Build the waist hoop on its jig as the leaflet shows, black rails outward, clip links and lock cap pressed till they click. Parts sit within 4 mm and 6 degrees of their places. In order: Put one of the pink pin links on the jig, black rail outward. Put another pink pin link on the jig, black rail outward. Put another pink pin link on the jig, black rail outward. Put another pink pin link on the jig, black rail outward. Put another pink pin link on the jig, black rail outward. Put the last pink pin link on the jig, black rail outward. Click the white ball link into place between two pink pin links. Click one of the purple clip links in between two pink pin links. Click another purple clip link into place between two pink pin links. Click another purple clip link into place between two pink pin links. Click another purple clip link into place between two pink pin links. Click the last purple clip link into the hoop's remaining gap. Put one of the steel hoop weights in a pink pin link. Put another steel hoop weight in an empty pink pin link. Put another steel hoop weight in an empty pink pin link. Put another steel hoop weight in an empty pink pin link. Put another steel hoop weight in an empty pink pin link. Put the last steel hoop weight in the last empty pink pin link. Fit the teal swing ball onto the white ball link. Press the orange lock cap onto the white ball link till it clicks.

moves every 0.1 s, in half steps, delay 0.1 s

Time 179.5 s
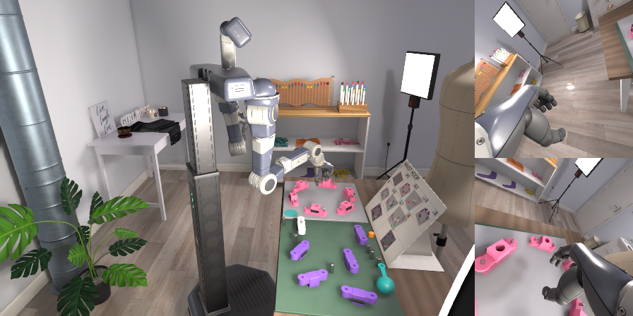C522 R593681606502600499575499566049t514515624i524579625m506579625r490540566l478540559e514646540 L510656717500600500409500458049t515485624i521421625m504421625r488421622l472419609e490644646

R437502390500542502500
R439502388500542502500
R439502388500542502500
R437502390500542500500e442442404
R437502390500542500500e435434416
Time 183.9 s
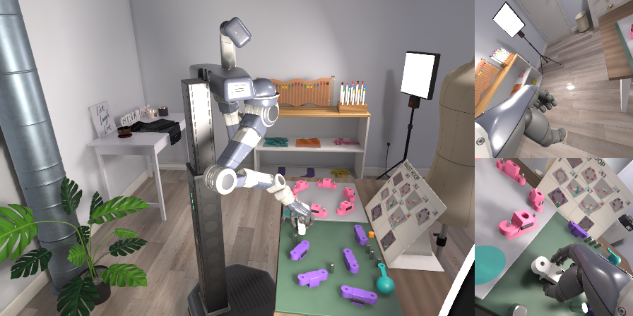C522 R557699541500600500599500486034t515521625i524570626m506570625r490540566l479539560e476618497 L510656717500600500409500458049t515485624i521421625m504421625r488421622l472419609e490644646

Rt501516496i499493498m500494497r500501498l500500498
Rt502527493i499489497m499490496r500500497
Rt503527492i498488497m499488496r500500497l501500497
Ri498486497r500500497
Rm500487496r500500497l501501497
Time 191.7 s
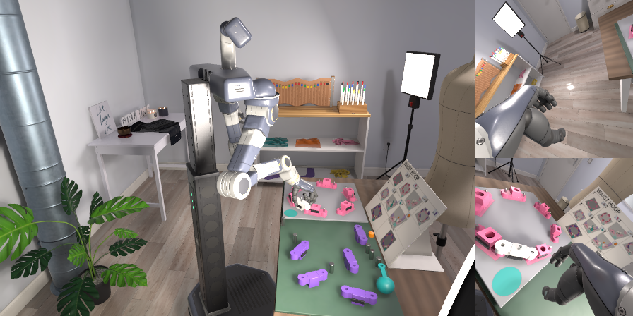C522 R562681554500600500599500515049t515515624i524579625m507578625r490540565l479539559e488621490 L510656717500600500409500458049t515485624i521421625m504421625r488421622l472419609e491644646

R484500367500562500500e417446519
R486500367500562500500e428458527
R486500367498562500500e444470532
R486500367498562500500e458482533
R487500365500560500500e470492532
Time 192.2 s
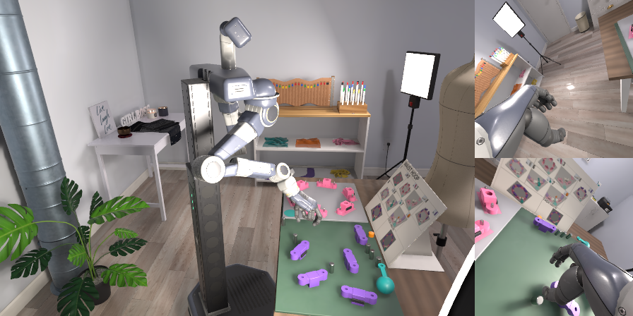C522 R558681518500600500590500457049t515515624i524579625m507578625r490540566l479539559e467608495 L510656717500600500409500458049t515485624i521421625m504421625r488421622l472419609e490644646

R487502365500560500500e477516549
R486500367498562500500e489534551
R484500367498562502500
R486500369498560502500
R489506383498554500500e531544510
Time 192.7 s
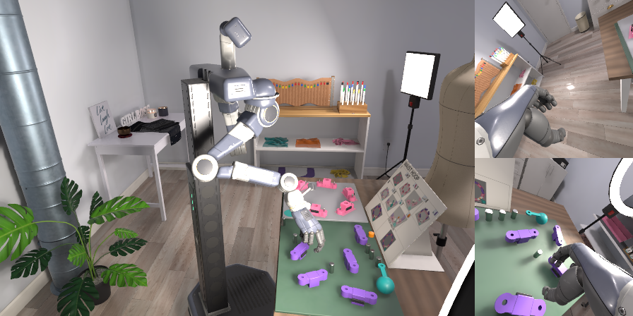C522 R554681481500600500552500415049t515515624i524579625m507578625r490540566l479539559e462612505 L510656717500600500409500458049t515485624i521421625m504421625r488421622l472419609e490644646

R490514403498544500500e536540502
R494526439498528500500e528530502
R498532474500512500500e518520505
R500522494498504500500e510510505
Re504504502
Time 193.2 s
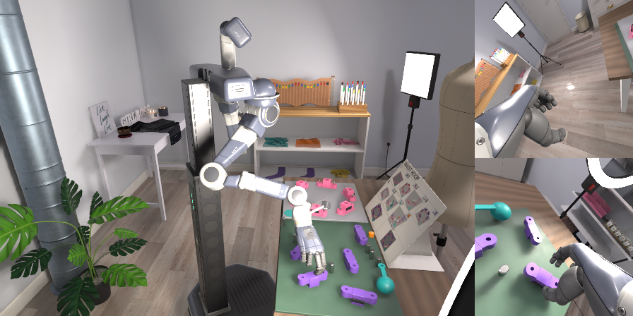C522 R553687463500600501525501403049t515515624i524579625m507578625r490540566l479539559e470621507 L510656717500600500409500458049t515485624i521421625m504421625r488421622l472419609e490644646

hold
hold
hold
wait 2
R500512498502498500500
R500526498
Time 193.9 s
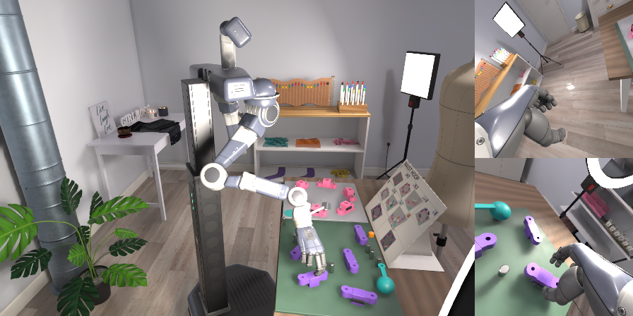C522 R553687463500600500525500403049t515515624i524579625m507578625r490540566l479539559e470621507 L510656717500600500409500458049t515485624i521421625m504421625r488421622l472419609e490644645

R500538498
R500544500
R500538500
R498528500
R498514500
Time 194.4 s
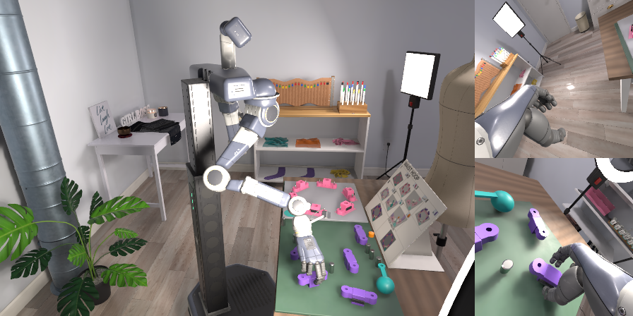C522 R553697463500600501526501403049t515515624i524579625m507578625r490540566l479539559e472624509 L510656717500600500409500458049t515485624i521421625m504421625r488421622l472419609e490644645

hold
hold
R500502500t500505500i500495500m500495500
R500506500
Ri500495500m500495500
Rt500504500i500495500m500495500
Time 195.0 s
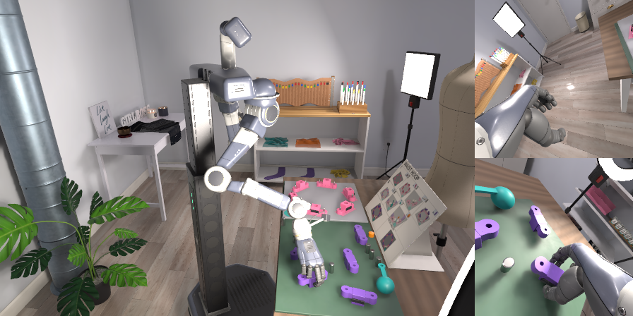C522 R553699463500600501526500403042t515518624i524575625m507575625r490540566l479539559e473625509 L510656717500600500409500458049t515485624i521421625m504421625r488421622l472419609e490644645

Ri500495500m500496500
Rt500503500i500495500m500495500
Rt500501500i500499500m499500500
Rt501511498i499495499m499496499r500500499l500500499
Rt502521495i498491497m499492497r500500497l501500498
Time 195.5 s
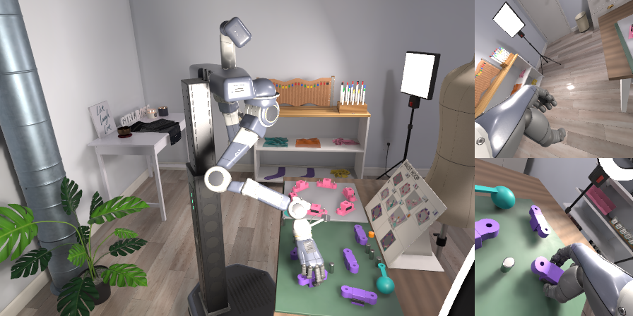C522 R553699463500600501526500403035t515520624i524570626m506570625r490540566l479539559e473625509 L510656717500600500409500458049t515485624i521421625m504421625r488421622l472419609e490644645

Rt503527492i498487496m500488495l501501497
Rt502525493r500500497
Rt502526493i499486497m500487496r500500497l501500498
R498496500l500500498
R498478500t502526492r500500497l500500498
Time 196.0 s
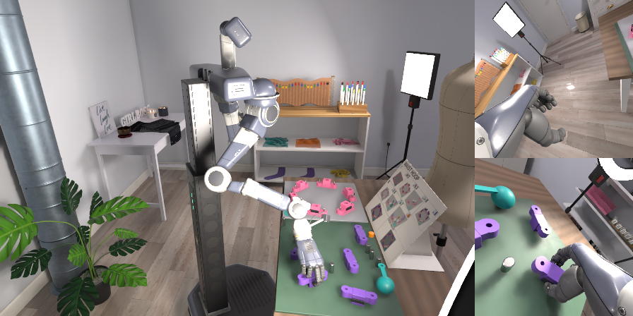C522 R553699463500600501526501403031t515523624i524569625m506569625r490540561l479539555e473625509 L510656717500600500409500458049t515485624i521421625m504421625r488421622l472419609e490644645

R498454500e489484487
R500426502i498486496r500501497l500501498e483476483
R501410514500496500500e481474485
R503426552500490500500e476478498
R504454594500484502500r499501499l500501499e477484513
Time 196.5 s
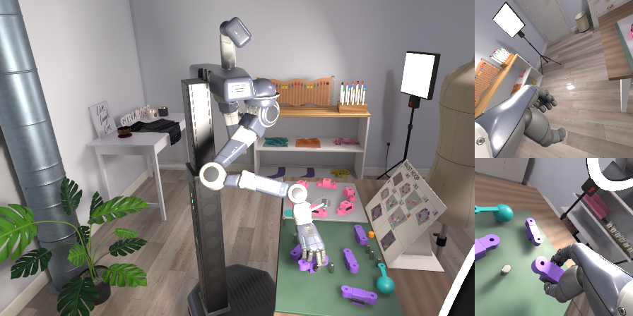C522 R553682465500600500528500404031t515523624i524569626m506569625r491541558l479541552e469620507 L510656717500600500409500458049t515485624i521421625m504421625r488421622l472419609e490644646

R505478617500482502500e481490517
R506494625500480500500e487494513
R508502627502480500500r500501499l500501499e494500506
R508502625502480500500e502506500
R506500623502478500500e514512497
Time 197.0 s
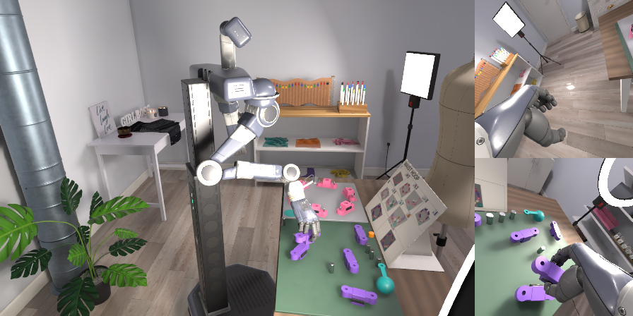C522 R555678498500600500544500410031t515523624i524569626m506569625r490542556l478542551e465618510 L510656717500600500409500458049t515485624i521421625m504421625r488421622l472419609e490644645

R506500625502478500500e524520494
R506500625502480500500e536532494
R506500625502480500500e548542499
R506500625500478500500e558548508
R508500625500478500500e567552516
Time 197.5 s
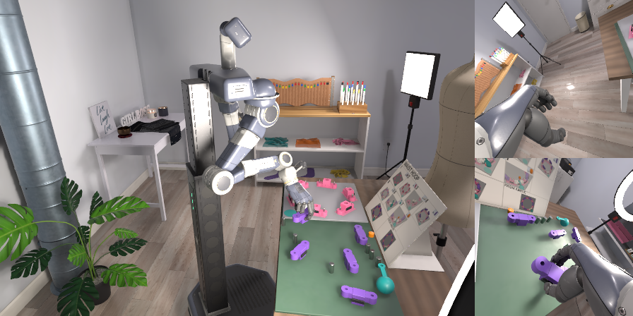C522 R557678532500600500561500421031t515523624i524569626m506569625r490542556l478542551e473625509 L510656717500600500409500458049t515485624i521421625m504421625r488421622l472419609e491645646

R506500623502480500500e574554527
R506500623502480502500
R506500623502478502500
R506500623502478500500
R506500623502480500500
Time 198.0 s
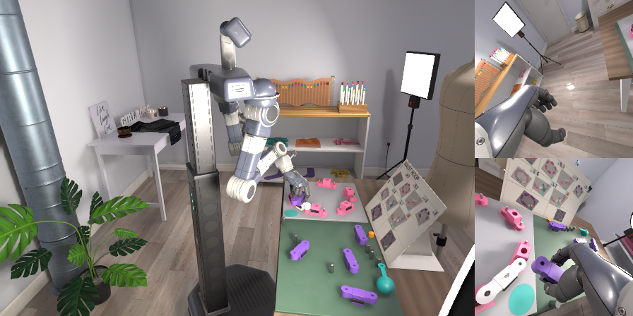C522 R559678566500600500576500434031t515523624i524569626m506569625r490542556l478542551e494639518 L510656717500600500409500458049t515485624i521421625m504421625r488421622l472419609e490645646

R506500623500480502500
R506498623500480500500
R506498623502478500500
R504500623502478502500
R504506619502480502500
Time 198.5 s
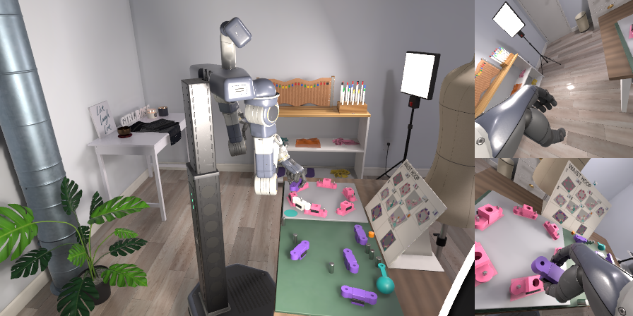C522 R561678601500600499587499450031t515523624i524569626m506569625r490542556l478542551e519646537 L510656717500600500409500458049t515485624i521421625m504421625r488421622l472419609e490644646

R504526594502484500500
R502546564502490500500
R500550530504494502500
R500542506
R498524496502500500500
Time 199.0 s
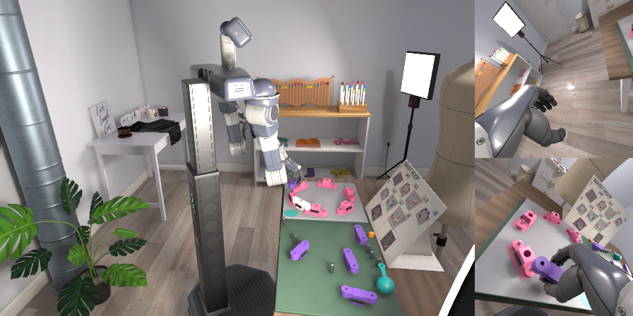C522 R562687620500600500592500460031t515523624i524569626m506569625r490542556l478542551e531643553 L510656717500600500409500458049t515485624i521421625m504421625r488421622l472419609e490645646

hold
R498500498
hold
hold
hold
hold
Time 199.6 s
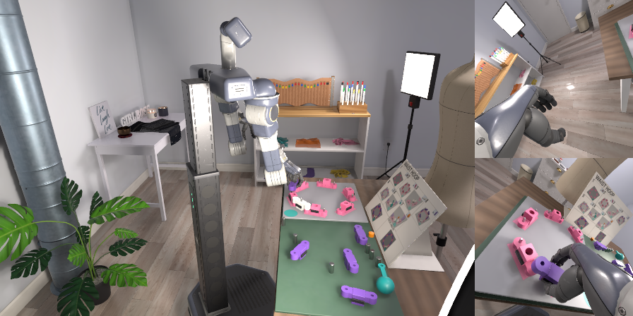C522 R562690620500600500592500460031t515523624i524569626m506569625r490542556l478542551e530643552 L510656717500600500409500458049t515485624i521421625m504421625r488421622l472419609e490645646

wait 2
R502504498
R504508498500502500500
R502508498
R500506498
R498508498
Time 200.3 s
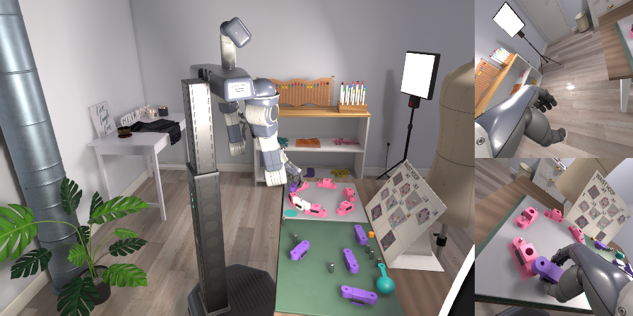C522 R562691620500600500591500459031t515523624i524569626m506569625r490542556l478542551e530643553 L510656717500600500409500458049t515485624i521421625m504421625r488421622l472419609e490645646

R498512498
R498516498
R500514498
R500508498
hold
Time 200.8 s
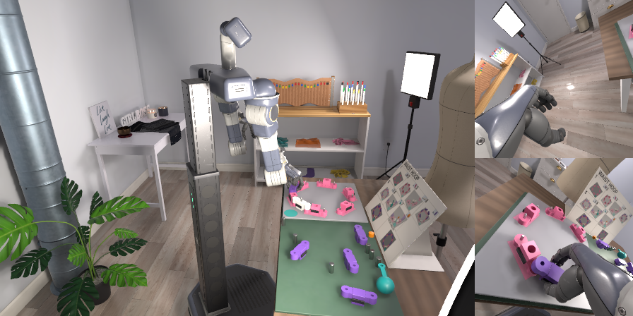C522 R562695620500600500591500459031t515523624i524569626m506569625r490542556l478542551e530643552 L510656717500600500409500458049t515485624i521421625m504421625r488421622l472419609e490645646

hold
hold
hold
R498498496
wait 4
R498504498t504538485i498480493m499481492
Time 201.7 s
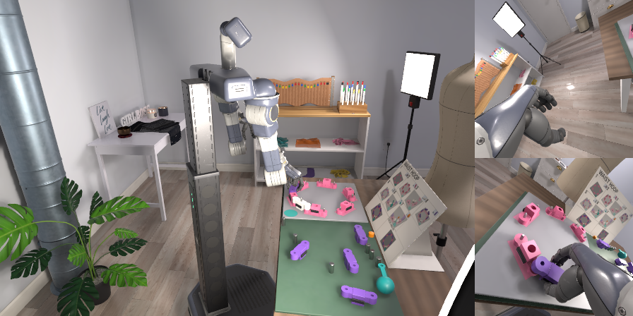C522 R562695619500600500591500459031t515523624i524569626m506569625r490542556l478542551e530643552 L510656717500600500409500458049t515485624i521421625m504421625r488421622l472419609e490645646

R498508498t505544480i497476492m499477490
R498510498t506547478i497474491m499475489
R500510498
R500514498
R498522498
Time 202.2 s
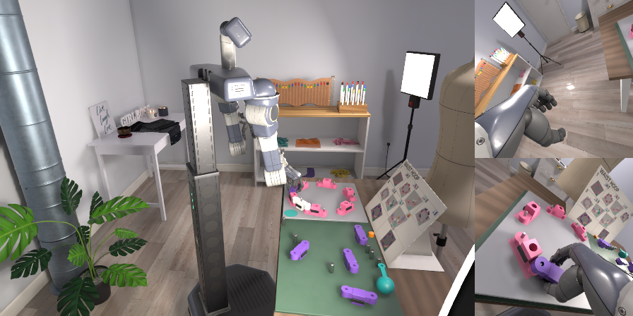C522 R562697619500600500591500459030t515523624i526567625m508568625r490542556l478542551e530643552 L510656717500600500409500458049t515485624i521421625m504421625r488421622l472419609e490644646

R498530498
R498534498
R498534498
hold
hold
R496522498m497478491
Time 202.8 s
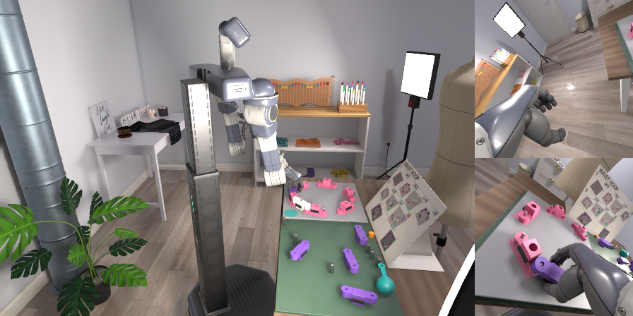C522 R563698619501600501591499458030t514522624i526567625m508567624r490542556l478542551e530643553 L509656717500600500409500458049t515485624i521421625m504421625r488421622l472419609e490644645

R496514498
R498506498
R496498498
R496494498
R498490498
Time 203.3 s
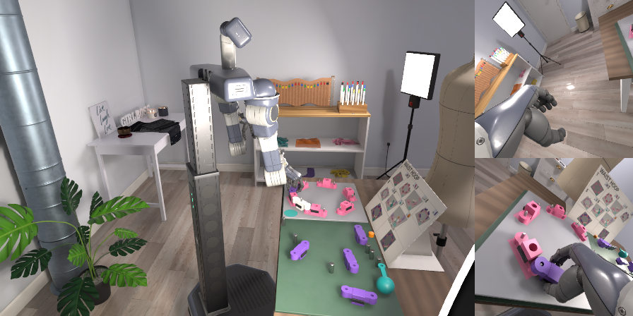C522 R562697619500600500591500458030t515522624i526567625m508568625r490542556l478542551e530643552 L510656717500600500409500458049t515485624i521421625m504421625r488421622l472419609e491645646

R498490498
hold
hold
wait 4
R498504498t502527492i497487496m499488495
R498510498t499500500i500499500m500499500
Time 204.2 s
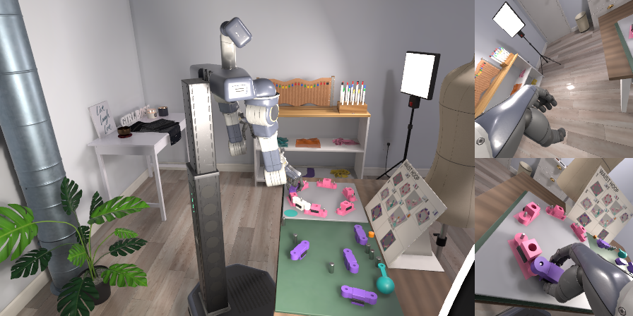C522 R562696619500600500591500459030t515522624i526567625m508568625r490542556l478542551e530643552 L510656717500600500409500458049t515485624i521421625m504421625r488421622l472419609e490644646

Rt500499500i500501500m500501500
Rt500498500i501503500m500503500
Rt500498499i500504500m500504500
Rt500494499i500507500m500508500r500499502l500499501
R500498498t500493500i499509500m499509501r500497503l501498505
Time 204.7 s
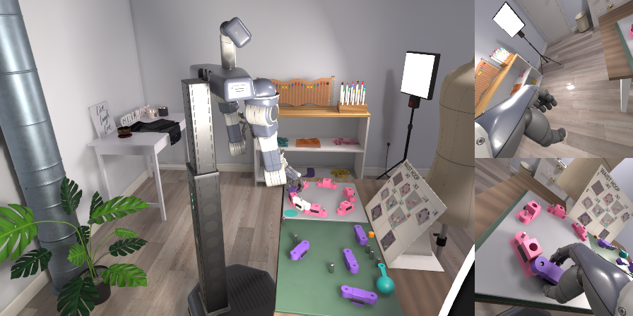C522 R562697619500600500591500459039t515518624i526571626m508572625r490542556l478542551e530643552 L510656717500600500409500458049t515485624i521421625m504421625r488421622l472419609e490644646

R500492498t500496500i498506500m499505500r500498506l500499503
R500472498t501500500r500499504l501498505
R500452494t500502500r500500503l500499504
R507434480r500500502
R519428459500496500500r500500502l500500502
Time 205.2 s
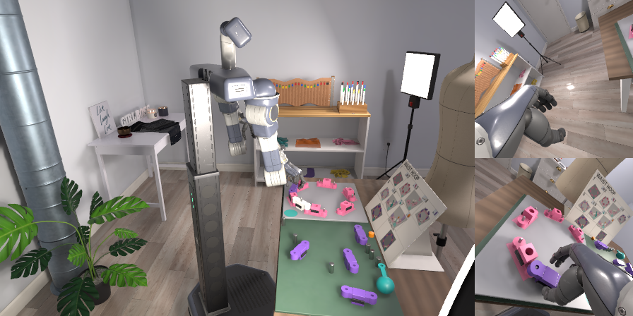C522 R563690619500600500591500459049t515514624i524579626m507578625r490540562l478539558e530643552 L510656717500600500409500458049t515485624i521421625m504421625r488421622l472419609e490644646

R537452426500492500500r500500502
R551482399500490500500r500500502
R557496385500490500500r500500502l501500501
R558498383500490500500
R557500385500488498500
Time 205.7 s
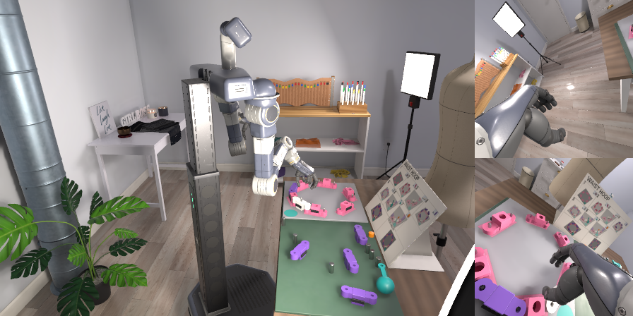C522 R575681595499600501594502466049t515515624i524579626m507578625r490540566l479539559e518646536 L510656717500600500409500458049t515485624i521421625m504421625r488421622l472419609e490645646

R557502385500488498500
R557502385500488498500
R559500386498488498500
R559500386498490498500
R557500385500490498500
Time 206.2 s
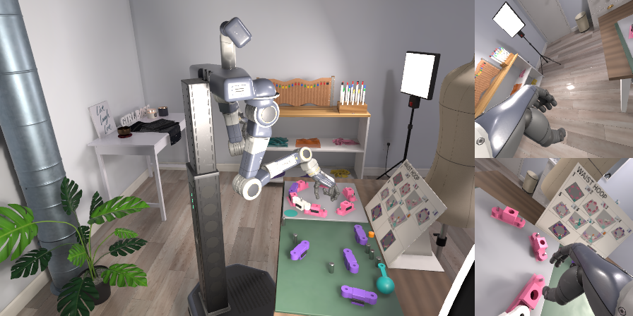C522 R591681565499600500597501477049t515515624i524579626m507578625r490540566l479539560e499643530 L510656717500600500409500458049t515485624i521421625m504421625r488421622l472419609e491644646

R555500385500488498500
R557500385500488498500
R557500385500488500500
R557500389500488500500
R550506401498490498500
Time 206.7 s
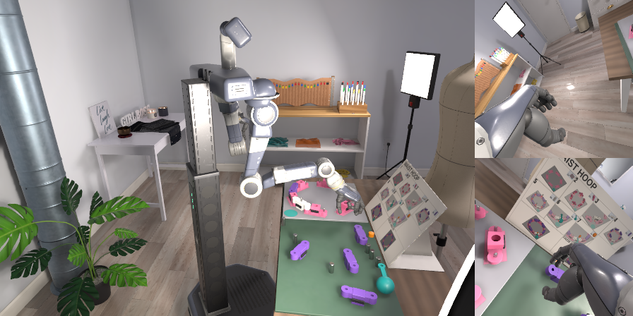C522 R607681533499600501599501487049t515515624i524579626m507578625r490540566l479539560e503645537 L510656717500600500409500458049t515485624i521421625m504421625r488421622l472419609e491644646

R539516416498492498500
R523524447
R510528477
R500520494
hold
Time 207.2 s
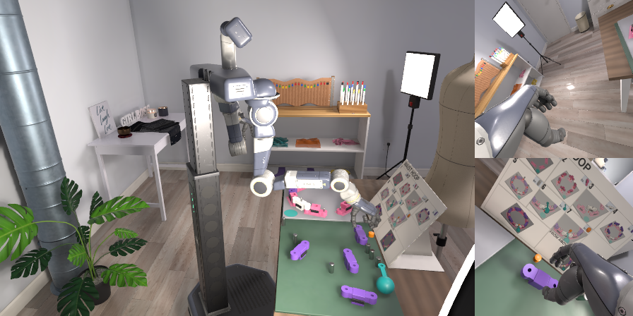C522 R615687518500600501600500492049t515515624i524579626m507578625r490540566l479539560e516646540 L510656717500600500409500458049t515485624i521421625m504421625r488421622l472419609e490644646

R498500500500498500500
hold
R498500500
hold
hold
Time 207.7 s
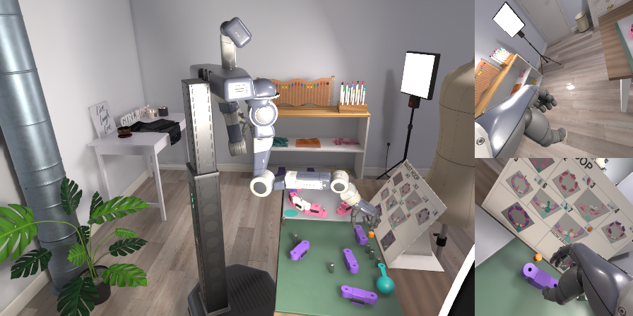C522 R615688518500600500600500493049t515515624i524579626m507578625r490540566l479539560e516646540 L510656717500600500409500458049t515485624i521421625m504421625r488421622l472419609e490644646

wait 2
R498510500
R498524500500502500500
R498536500
R498542500
R500536500
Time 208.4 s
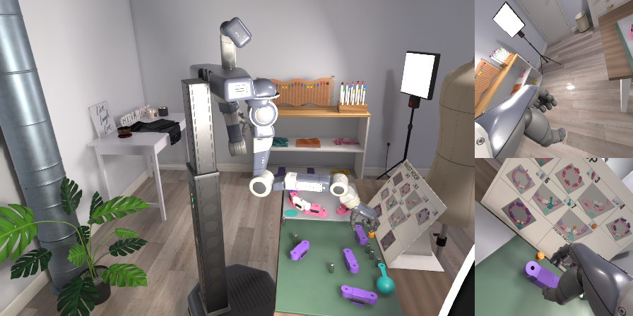C522 R615692518499600500600501492049t515515624i524579626m507578625r490540566l479539560e515646540 L510656717500600500409500458049t515485624i521421625m504421625r488421622l472419609e490644646

R500526500
R498512500
hold
hold
hold
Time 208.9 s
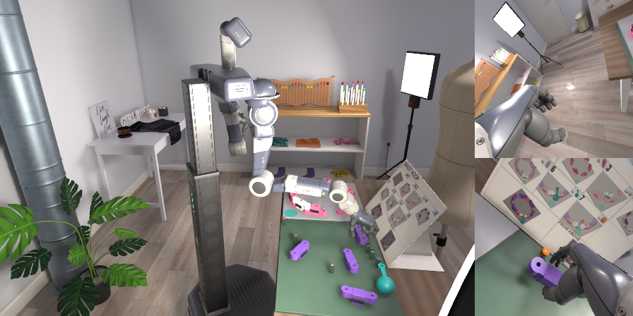C522 R615698519500600500600500492049t515515624i524579626m507578625r490540566l479539560e515646540 L510656717500600500409500458049t515485624i521421625m504421625r488421622l472419609e490644646

R500502498t500504500i500495500m500496500
R500506498t500505500i500494500m500495500
Ri500494500
Rt500504500i500494500m500496500
Rt500504500i500494500m500496500
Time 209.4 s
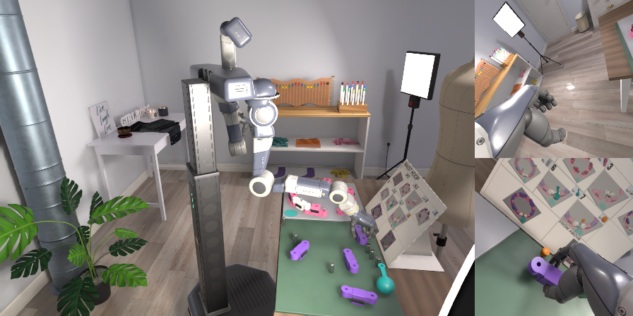C522 R615699519500600500600500492039t515519624i524572626m507574625r490540566l479539560e515646540 L510656717500600500409500458049t515485624i521421625m504421625r488421622l472419609e490644646

Rt500504500i500494500m500496500
Rt500499500i500499499m500496500
Rt500501500i499497499m499500500
Rt501512498i499493498m499497499r500501499l500500499
Rt502523495i498489498m499493498r500500497l500500497
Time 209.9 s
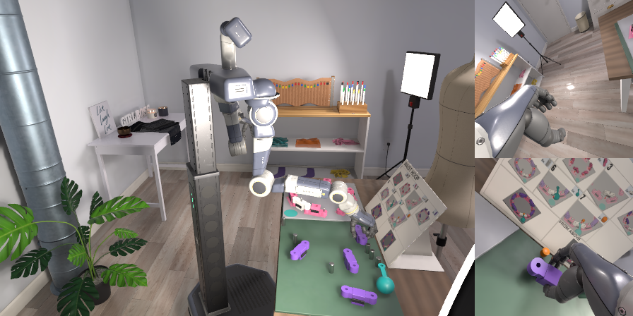C522 R615699519500600500600500492035t514519625i524569625m506570625r490540566l479539560e515646540 L510656717500600500409500458049t515485624i521421625m504421625r488421622l472419609e490644646

Rt503529491i498485496m500488495
Rt503527492m500488496r500500497l501500497
R498496500t503527492i498483495m500487495r500500497
R498478500r500500497l501501498
R498454500r500500497l500500498
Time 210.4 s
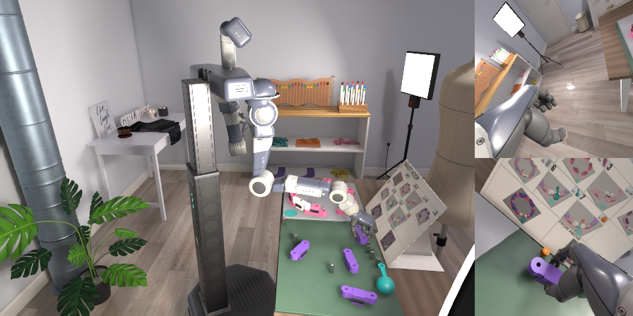C522 R615699519499600500600501492031t514523624i524568626m506569625r490540561l479540556e515646540 L510656717500600500409500458049t515485624i521421625m504421625r488421622l472419609e490644646

R500428500
R501412510500502500500m499488496r500501497l500500498
R509424547500508500500
R517450583500512500500
R521476606500516500500r499501499l500501498
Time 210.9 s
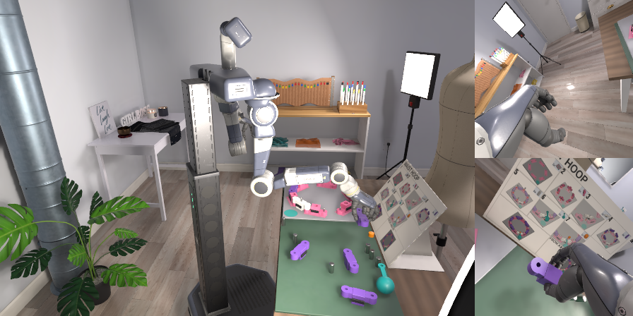C522 R616680526500600500599500488031t514522624i524568626m506569625r491541558l479540553e516646540 L510656717500600500409500458049t515485624i521421625m504421625r488421622l472419609e490644646

R523492616500518500500
R523500618500518500500
R523500616500518500500r500501499l500501499
R523498616500518500500
R525498616500518500500
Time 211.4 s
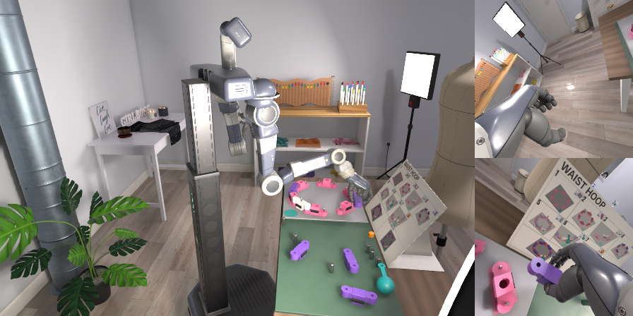C522 R623679557500600500596500472031t514522624i524568626m506569625r490542556l478541551e523645541 L510656717500600500409500458049t515485624i521421625m504421625r488421622l472419609e490645646

R523500616502518500500
R521506610502518500500
R516526587500514498500
R510548559500510498500
R504550526
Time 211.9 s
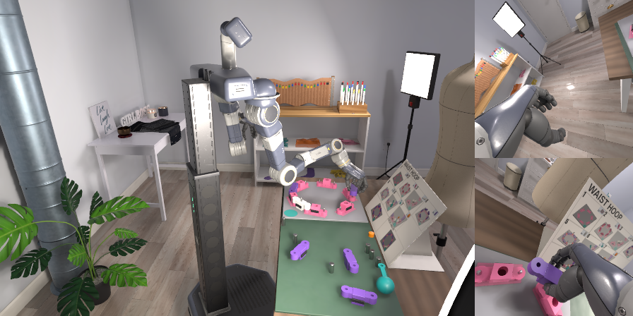C522 R629683585500600499591500458031t514522624i524568626m506569625r490542556l478542551e538641552 L510656717500600500409500458049t515485624i521421625m504421625r488421622l472419609e490644646

R502538506
R498520498502500500500
hold
hold
hold
hold
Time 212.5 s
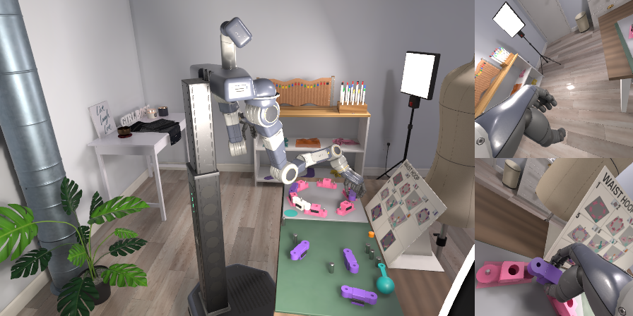C522 R629690587500600500590500457031t514522624i524568626m506569625r490542556l478542551e539640554 L510656717500600500409500458049t515485624i521421625m504421625r488421622l472419609e490645646

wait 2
R498506498500502500500
R496512498
R496514498
R496514498
R498514498
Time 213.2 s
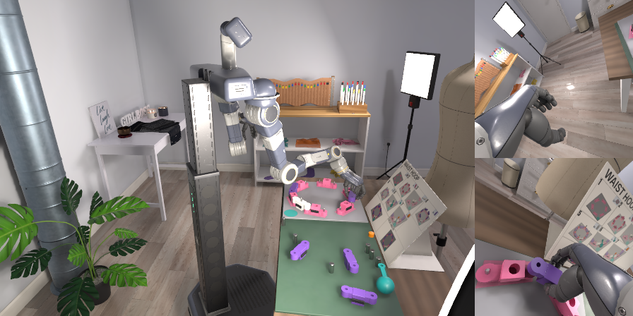C522 R629692587500600500590500456031t514522624i524568626m506569625r490542556l478542551e539640554 L510656717500600500409500458049t515485624i521421625m504421625r488421622l472419609e490645646

R498514498
hold
R498502498
hold
hold
R500502498t503532489i498482495m500485495r500501500
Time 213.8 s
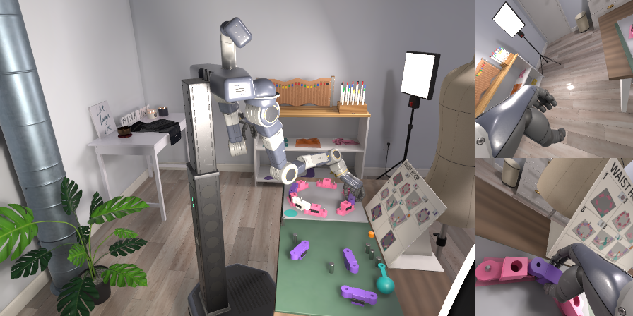C522 R629695587500600500590500456031t514522624i524568626m506569625r490542556l478542551e539640554 L510656717500600500409500458049t515485624i521421625m504421625r488421622l472419609e490645646

R500508498t505544480i497475491m499479491l500500501
R498510498t505546478i497474490m499478490
R498510500t506547478i496473490m499477490
R498516498l501500500
R498526498
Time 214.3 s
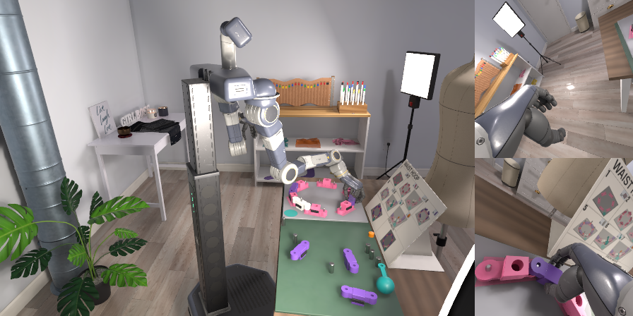C522 R629697587500600500590500456030t514523624i524568626m506569625r490543556l478542551e539640554 L510656717500600500409500458049t515485624i521421625m504421625r488421622l472419609e490644646

R498534496
R496540496
R496542494
hold
R494540494
